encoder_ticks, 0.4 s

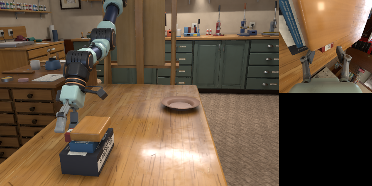R joints -2 50 38 -2 -48 93, 746 17 76, 64 0 -77, 77 -1 64, 66. Torso joints 309. Base. Camera 1315 320 378, -94 -15 -30, -15 99 -2
2029,2616,2485,2030,1498,3103,66,309,0,0,2048

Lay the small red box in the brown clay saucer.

2023,2630,2454,2025,1513,3111,60,309,0,0,2048
